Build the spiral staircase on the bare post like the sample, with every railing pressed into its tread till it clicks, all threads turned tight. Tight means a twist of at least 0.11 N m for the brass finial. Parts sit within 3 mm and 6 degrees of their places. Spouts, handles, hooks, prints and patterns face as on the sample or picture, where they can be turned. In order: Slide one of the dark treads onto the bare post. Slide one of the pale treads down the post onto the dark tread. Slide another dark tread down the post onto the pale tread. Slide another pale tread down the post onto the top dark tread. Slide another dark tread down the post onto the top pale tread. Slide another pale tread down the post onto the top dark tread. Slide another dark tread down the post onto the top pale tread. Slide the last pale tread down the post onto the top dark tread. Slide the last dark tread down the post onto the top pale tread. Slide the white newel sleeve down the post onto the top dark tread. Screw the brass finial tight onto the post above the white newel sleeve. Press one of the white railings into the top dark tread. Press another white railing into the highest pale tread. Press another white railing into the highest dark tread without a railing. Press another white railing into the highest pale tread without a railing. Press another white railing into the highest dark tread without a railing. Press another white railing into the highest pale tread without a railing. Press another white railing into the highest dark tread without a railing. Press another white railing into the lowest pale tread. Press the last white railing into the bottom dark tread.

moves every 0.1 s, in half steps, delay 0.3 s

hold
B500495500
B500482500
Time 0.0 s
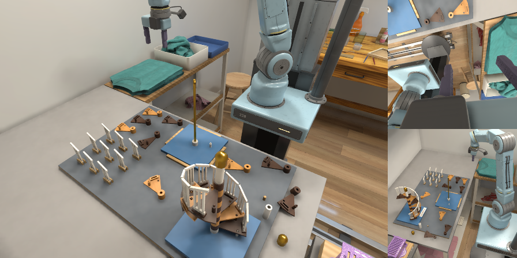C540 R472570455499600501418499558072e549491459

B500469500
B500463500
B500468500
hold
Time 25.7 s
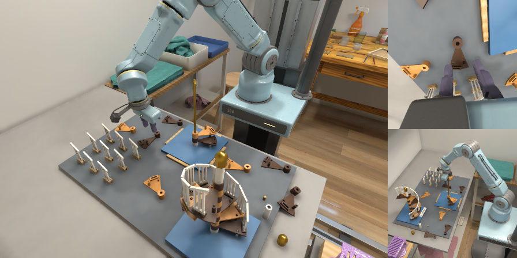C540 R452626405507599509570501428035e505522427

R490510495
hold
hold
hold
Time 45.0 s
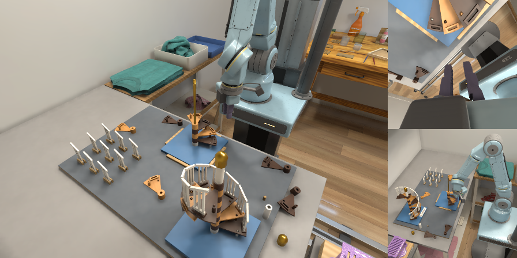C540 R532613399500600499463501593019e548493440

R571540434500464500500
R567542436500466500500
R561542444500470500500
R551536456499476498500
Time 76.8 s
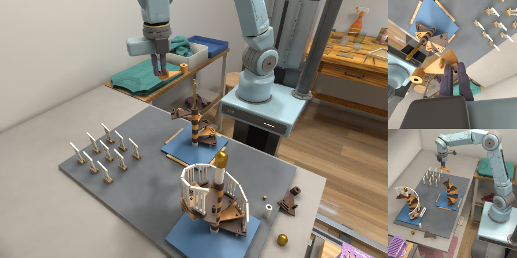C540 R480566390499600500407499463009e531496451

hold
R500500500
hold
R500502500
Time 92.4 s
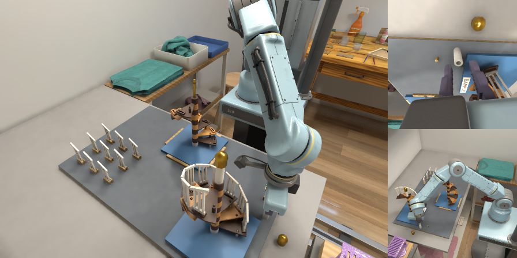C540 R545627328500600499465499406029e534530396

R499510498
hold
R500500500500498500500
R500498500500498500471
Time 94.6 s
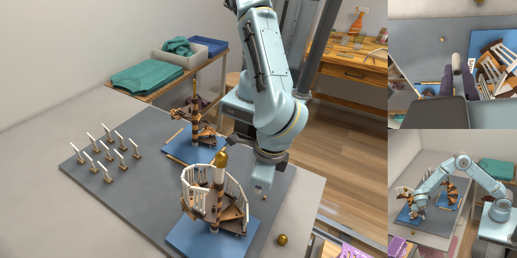C540 R537610340500600498455499411015e532514412

R455406568502526499500
R454410570500528500500
R452416571500528500500
R451420573502530499500
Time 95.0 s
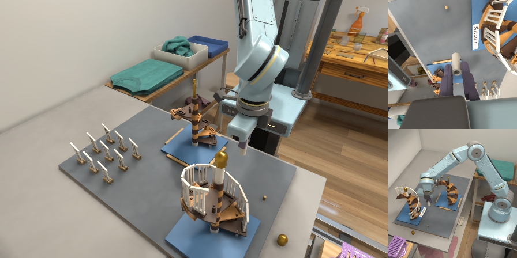C540 R527589355500600499440499420015e536501430

R446426579502530499500
R444436584500530500500
R442448587500530500500
R445462582502528499500
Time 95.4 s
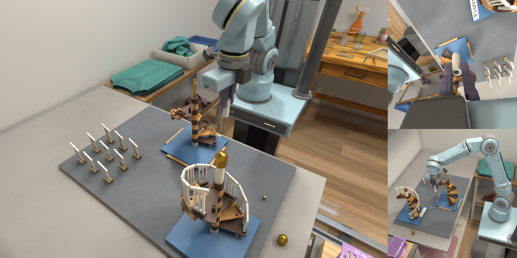C540 R517571370500600499424499435015e543493446

R451476573502522499500
R465492554502516499500
R477502533500510500500
R490502514
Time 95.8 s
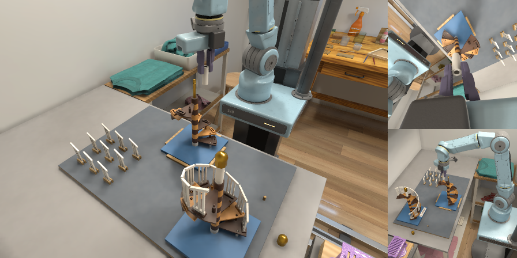C540 R504560389500600499412499453015e549489456

hold
R500500500
hold
R500502500
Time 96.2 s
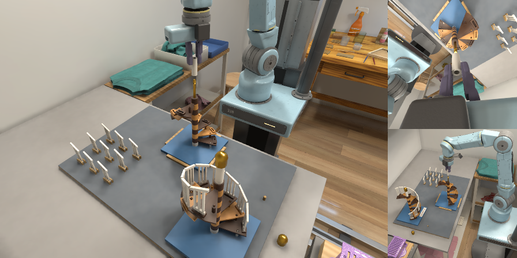C540 R500560395500600499409500458015e550489458

R500512500
R500522500
R499524498
R500522500
R500512500
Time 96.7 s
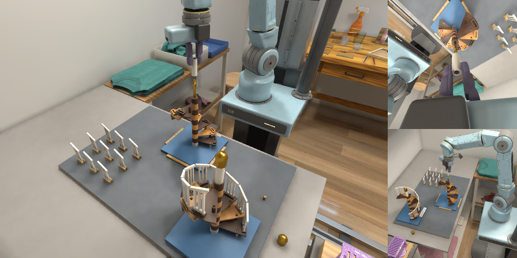C540 R500562395500600500409500458015e549489457

R500504500
hold
hold
R500514500
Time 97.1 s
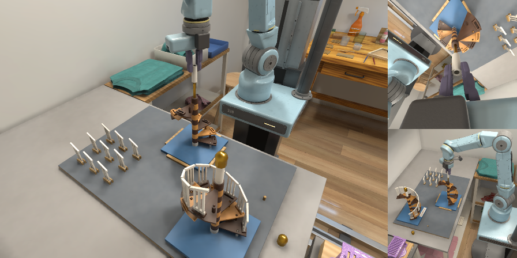C540 R500566395500600499409500458015e548489457

R500532500
R500550500
R500556500
R500546500e475508494
R500528500e482506497
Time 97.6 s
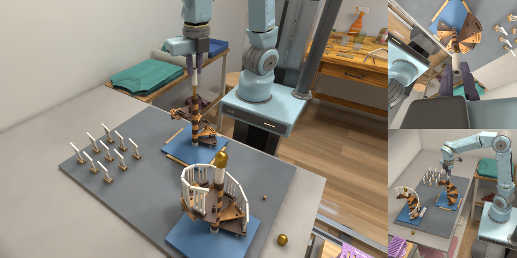C540 R500570395500600500409500458015e546490456

R500512500500500500500
hold
hold
hold
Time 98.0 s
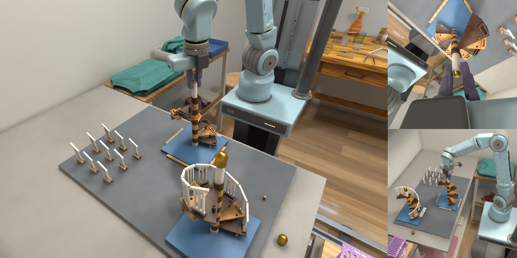C540 R500579395500600499409500458015e543491455

R500500500500500500514
hold
hold
hold
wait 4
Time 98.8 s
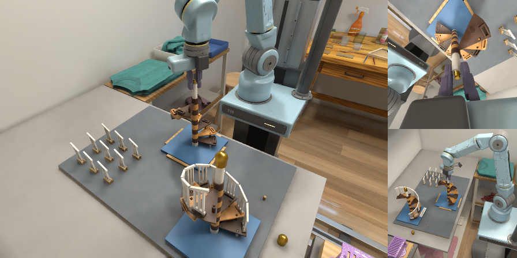C540 R500579395500600500409500458015e543491455

hold
hold
R503492501
R505480503500500500504
R505468503
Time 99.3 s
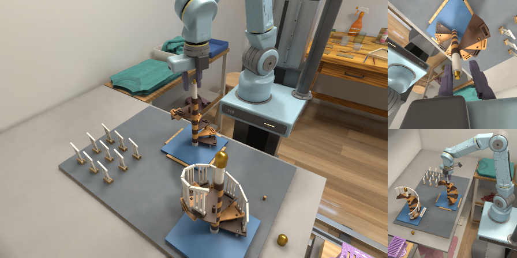C540 R500579395500600500409500458029e543491455

R504464499
R511476488500492500500
R522492476500482500500
R535508461500472500500
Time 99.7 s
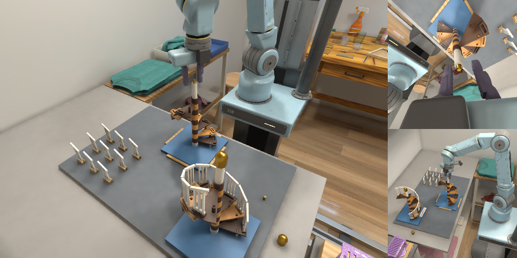C540 R501573395500600500409500458033e546490456

R546518447500462500500
R553526438500454500500
R552534434500450500500
R552538434500448500500
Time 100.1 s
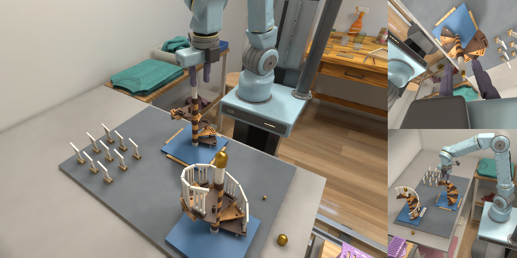C540 R509574387500600500420500440033e545491453

R550542435499448498500
R546544436499450498500
R544546435498450501500
R544548435498448501500
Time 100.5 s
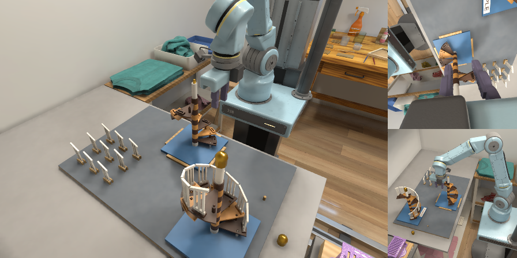C540 R520582373500600500448500415033e539495444

R542550436500450500500
R537554435499450498500
R535556436497450499500
R534556436498450501500
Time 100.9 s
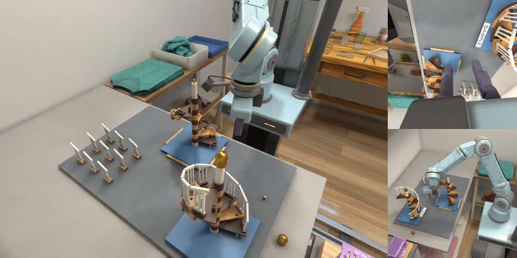C540 R529592359500600500484500401033e533502430

R533556434498450501500
R530558433498450501500
R529560434500452500500
R527562434500452500500
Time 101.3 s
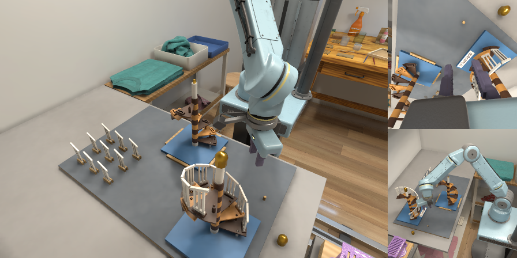C540 R537604344501600499522499403033e529513415

R524562433497452499500
R523562429497452499500
R521562430498454501500
R517558437500460500500
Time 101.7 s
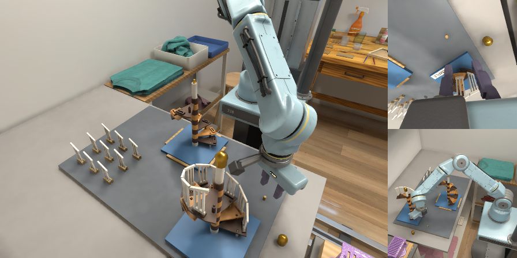C540 R543618330501600499556499417033e528528400

R514550447500468500500
R508538461498478501500
R505524477498488501500
R501510491
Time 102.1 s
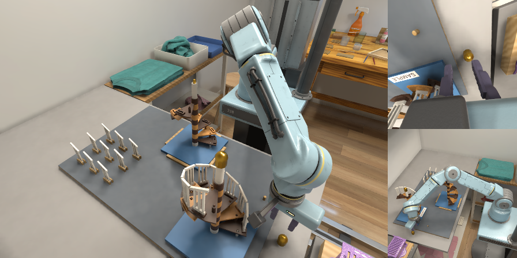C540 R547630316501600500578499438033e531544388

R501504497499498498500
hold
R498498501500500500500
R500500500
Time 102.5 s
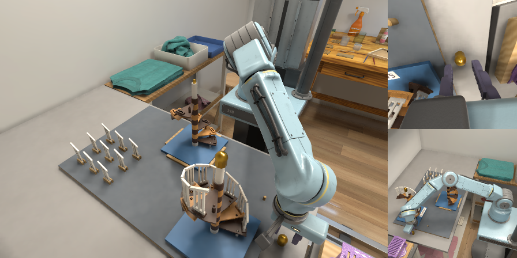C540 R548634313501600499582498443033e532548385

R500508500
R500518500
R502526499499500503500
R501528497
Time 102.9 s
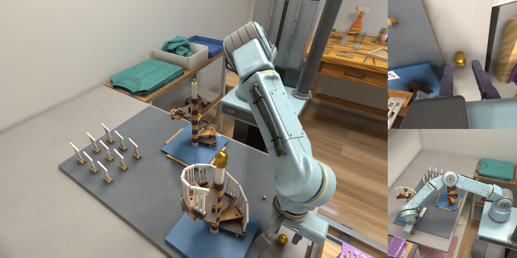C540 R548634313501600499582498443033e532548385

R503524497
R501518497
hold
R502502499
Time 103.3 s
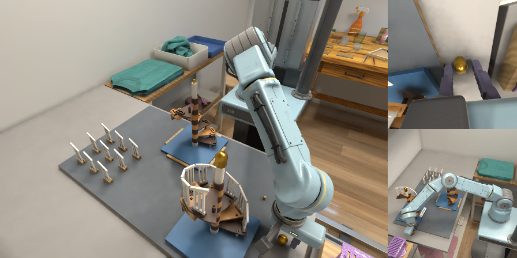C540 R548640312500600499582499443033e533551384

R502500499500500500467
hold
hold
hold
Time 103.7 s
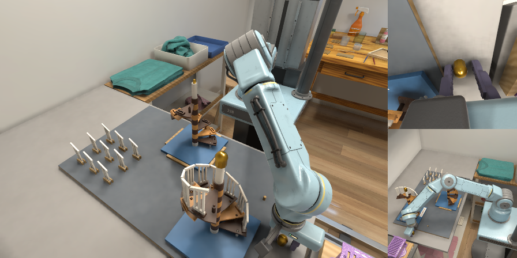C540 R548641312500600499582499443031e533552383

hold
hold
hold
hold
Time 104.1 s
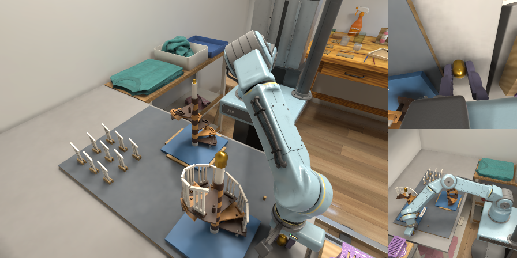C540 R548641312500600499582499443022e533552383

R500486500
R499474503
R497466509500502500500
R495462523500504500500
R487448544500506500500e477446537
R481434563500510500500
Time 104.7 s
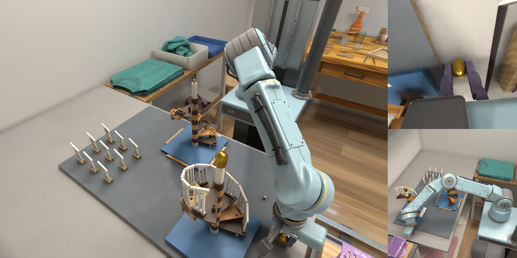C540 R548637313500600499582499443022e533549385

R473422577500514500500
R470412582500516500500
R465410583502516499500
R462410582502518499500
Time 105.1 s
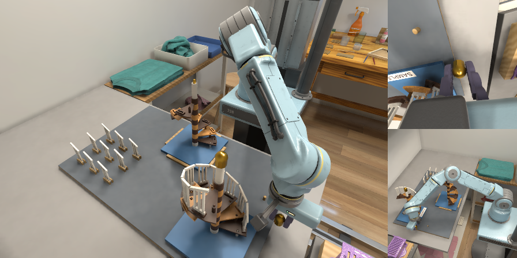C540 R545625323500600498578499438022e527534396

R459410581501520502500
R457410580501520502500
R452414577502520499500
R448416578502522499500
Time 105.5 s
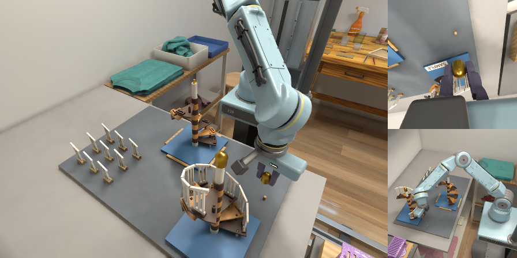C540 R537606341500600498570499428022e525515416

R447420581500522500500
R443422582500522500500
R437430582500524500500
R435436585501524502500
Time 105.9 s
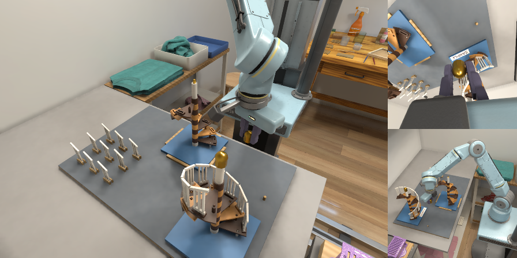C540 R527587358499600498558499418022e529501436

R432446588503524501500
R431456590502524499500
R434470585500522500500
R443482576501520502500
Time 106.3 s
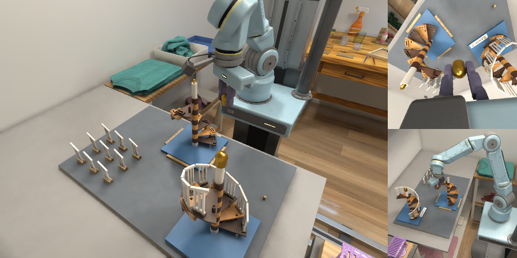C540 R513573376497600498543499410022e537493453

R461494553501514502500
R475502532500508500500
R488502515
hold
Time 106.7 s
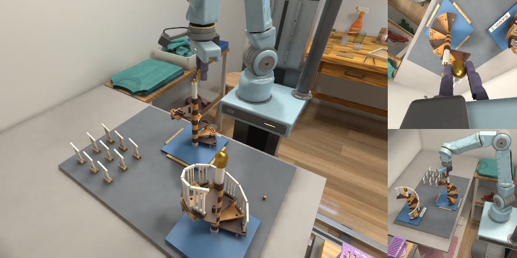C540 R500567394497600499528500404022e543490460

hold
R502510499e489502504
R500518500499500498500e484502503
R498520501
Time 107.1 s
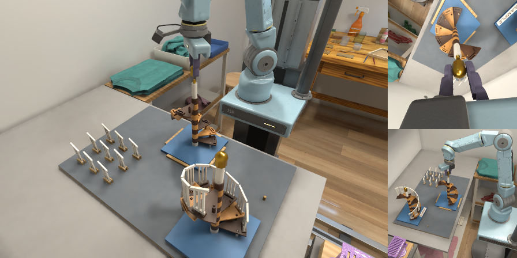C540 R498567397497600499526500403022e543490461

R500518500
R502514499
R500512500
hold
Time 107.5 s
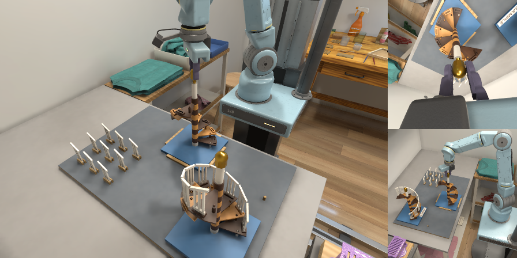C540 R498571397498600499526499403022e541491461

hold
R503502501501512497500
R504500501501530497500
R506500500501558497500
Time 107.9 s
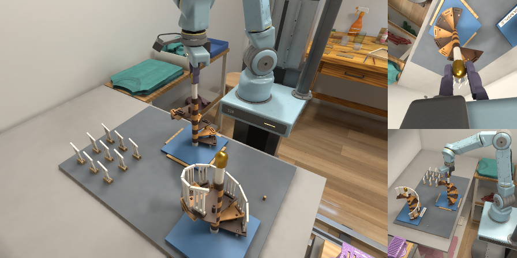C540 R498573397498600499526499403022e540491461

R508500499501582497500
R510500499500594500500
R509500497501598502500
R509500495502602499500
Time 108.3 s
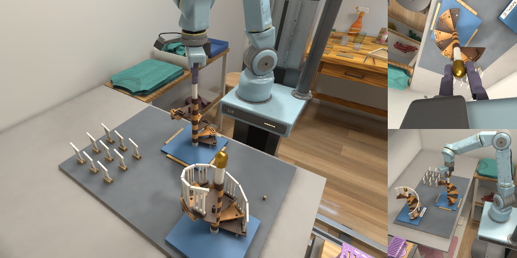C540 R499573397499600499494499400022e541491460

R508500493502602499500
R506500492502602499500
R504500492502600499500
R503500491502602499500
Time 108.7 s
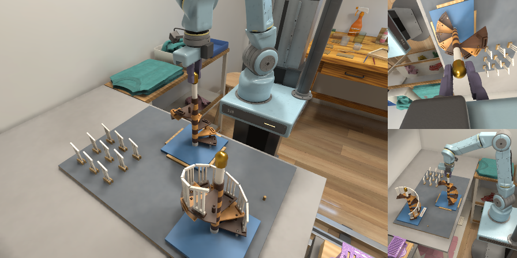C540 R501573396499600500428499430022e544490458

R501500491502602499500
R499500490502602499500
R497500491502600499500
R495500491503600501500
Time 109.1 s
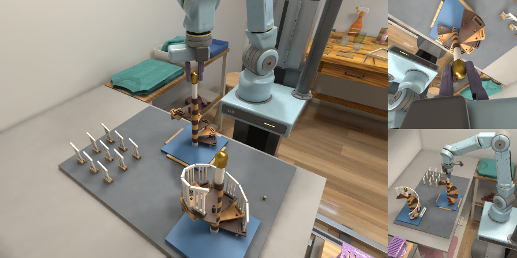C540 R501573394500600501400500499022e545490456

R494500494501602502500
R492500494501604502500
R492500496503604501500
R491500497503606501500
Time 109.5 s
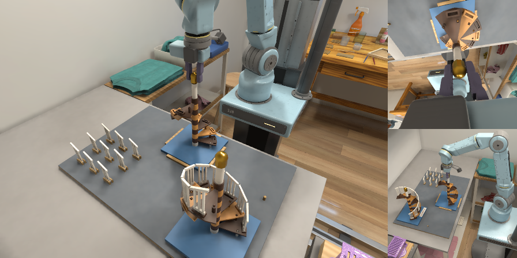C540 R501573392501600501427500568022e544491453

R489500499503606501500
R490500501503606501500e497502499
R491500503503606501500
R491500505503606501500
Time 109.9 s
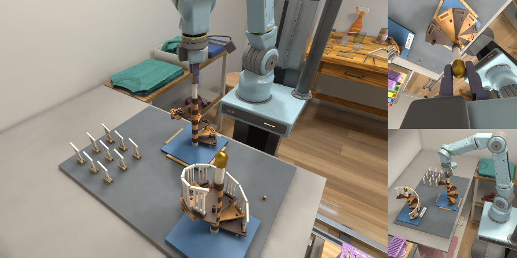C540 R499573391501600501497499600022e545491451

R494500506502606499500
R494500508500606500500
R497500509500604500500
R497500509500604500500
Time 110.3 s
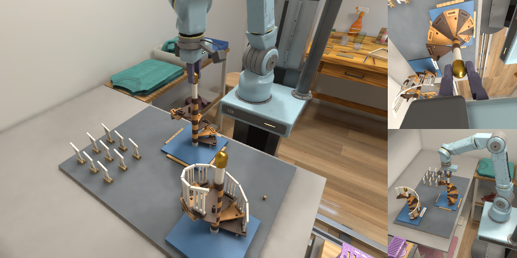C540 R497573392501600501570499572022e545491450

R499500511503604501500
R501500510503600501500
R503500509500598500500
R504500507501586502500
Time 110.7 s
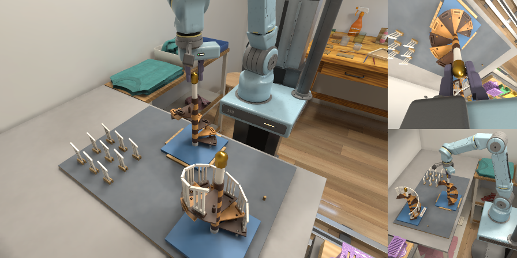C540 R496573394501600500600499501022e547491450

R504500505501564502500
R503500503500538500500
R501500502500516500500
hold
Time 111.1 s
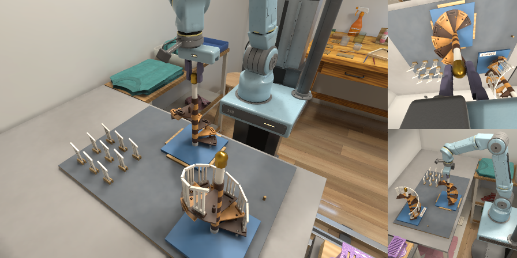C540 R497573396500600500579500439022e549490450

R500500500501500502500
hold
hold
R500500500500500500510
hold
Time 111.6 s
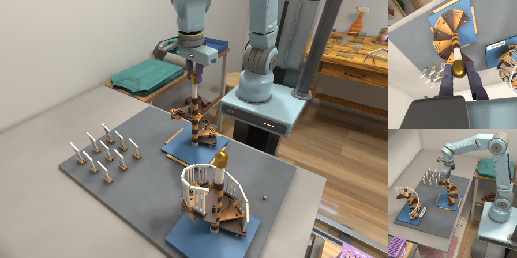C540 R497573396500600500571500430022e550490451

hold
hold
R500500500
R497500503501492502500
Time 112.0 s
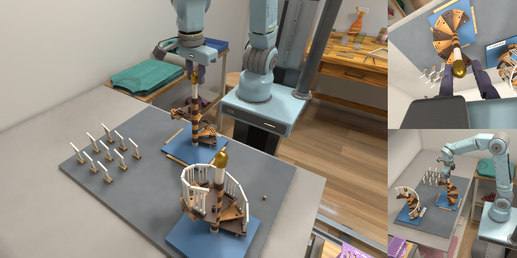C540 R497573396500600499571500430032e550490451

R492500503501478502500
R491500499500454500500
R494500494500432500500
R496500489500412500500
R497500486500400500500
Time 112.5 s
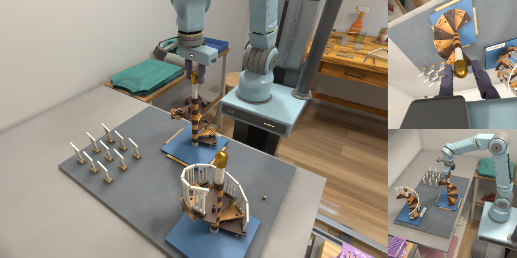C540 R496573396499600500579501439032e549490451

R497500486500396500500
R502500487500394500500e484502503
R506500487499396498500
R506500487499396498500
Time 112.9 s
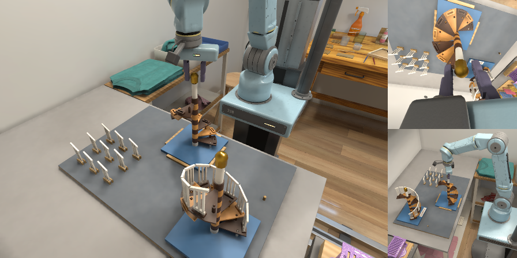C540 R495573394499600500600501502032e547491450

R509500489498394501500
R512500492498394501500
R513500496500396500500
R513500496500396500500
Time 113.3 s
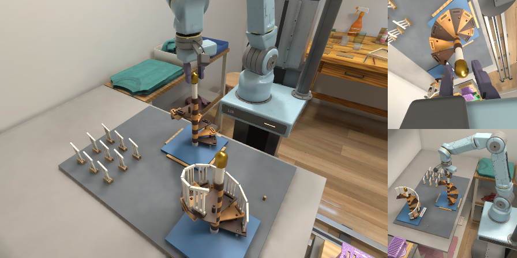C540 R496573391500600499569500572032e544491450

R514500497500394500500
R513500502498396501500
R515500506498396501500
R511500509500398500500
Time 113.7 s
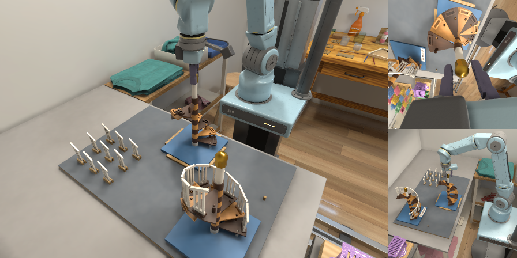C540 R499573390501600499497501600032e544491451

R509500509500398500500
R508500510500400500500
R506500513500400500500e497498516
R504500513500398500500
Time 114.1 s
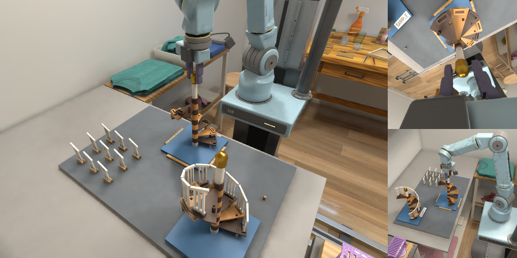C540 R502573391501600500428501569032e545491454

R501500515498400501500
R500500513498400501500
R496500514500400500500
R493500511500400500500
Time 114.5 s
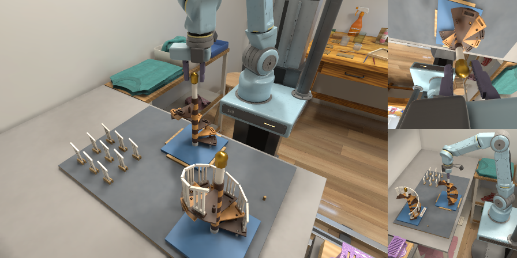C540 R503573394500600501400500501032e545490457

R492500509499400498500
R491500509499404498500
R488500508500410500500
R491500505498428501500
